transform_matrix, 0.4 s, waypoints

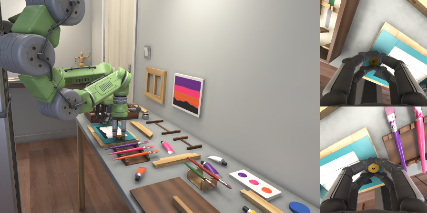R 330 -30 38, 0 0 -100, -39 -92 0, 0, tips 18 -7 146, 18 5 146, -18 6 146, -18 -6 146. L 330 187 39, 0 0 -100, 47 -88 0, 0, tips 19 5 145, 18 -7 146, -18 -6 144, -18 6 145. Base. Camera 4 -924 419, 49 84 -25, 87 -49 7
right matrix: 0.922 -0.388 0.000 0.330 -0.388 -0.922 -0.003 -0.030 0.001 0.002 -1.000 0.038; gripper: 0.000; thumb: 0.018 -0.007 0.146; index: 0.018 0.005 0.146; middle: -0.018 0.006 0.146; ring: -0.018 -0.006 0.146
left matrix: 0.883 0.470 -0.004 0.330 0.470 -0.883 -0.001 0.187 -0.004 -0.001 -1.000 0.039; gripper: 0.000; thumb: 0.019 0.005 0.145; index: 0.018 -0.007 0.146; middle: -0.018 -0.006 0.144; ring: -0.018 0.006 0.145
base: 0.000 0.000 0.000

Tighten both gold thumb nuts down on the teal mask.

right matrix: 0.219 -0.976 -0.002 0.330 -0.976 -0.219 -0.002 -0.029 0.001 0.002 -1.000 0.039; thumb: 0.019 0.002 0.142; index: 0.018 -0.009 0.139; middle: -0.018 -0.009 0.139; ring: -0.018 0.006 0.140
left matrix: 0.918 -0.397 -0.004 0.330 -0.397 -0.918 0.004 0.187 -0.005 -0.002 -1.000 0.039; thumb: 0.018 -0.004 0.141; index: 0.018 0.008 0.139; middle: -0.018 0.006 0.139; ring: -0.018 -0.008 0.138
